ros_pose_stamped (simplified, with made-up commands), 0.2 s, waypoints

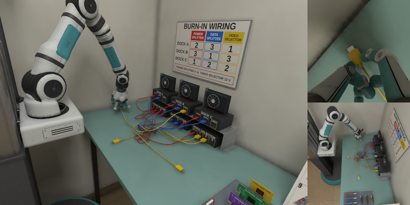R 485 265 838, 8 42 -90, -16 -89 -43, 39, tips 0 28 99, 15 -2 145, 16 22 108, -16 22 108, -16 -2 145. Base. Camera 16 -758 1305, 56 75 -36, 81 -58 6
pose: {position: {x: 0.4853, y: 0.2648, z: 0.8378}, orientation: {x: -0.972, y: 0.088, z: -0.023, w: 0.217}}
gripper: {position: 0.0389}
thumb: {thumb_x: 0.0000, thumb_y: 0.0283, thumb_z: 0.0995}
index: {index_x: 0.0154, index_y: -0.0020, index_z: 0.1445}
middle: {middle_x: 0.0158, middle_y: 0.0221, middle_z: 0.1082}
ring: {ring_x: -0.0156, ring_y: 0.0218, ring_z: 0.1080}
little: {little_x: -0.0158, little_y: -0.0019, little_z: 0.1446}
base: {forward: 0.0000, left: 0.0000, turn_left: 0.000}

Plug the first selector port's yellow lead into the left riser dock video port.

pose: {position: {x: 0.4848, y: 0.2646, z: 0.8471}, orientation: {x: -0.972, y: 0.090, z: -0.021, w: 0.215}}
gripper: {position: 0.0384}
thumb: {thumb_x: 0.0000, thumb_y: 0.0278, thumb_z: 0.0998}
index: {index_x: -0.0025, index_y: -0.0010, index_z: 0.1337}
middle: {middle_x: 0.0157, middle_y: 0.0221, middle_z: 0.1082}
ring: {ring_x: -0.0160, ring_y: 0.0216, ring_z: 0.1082}
little: {little_x: 0.0019, little_y: -0.0008, little_z: 0.1340}
base: {forward: 0.0000, left: 0.0008, turn_left: 0.000}
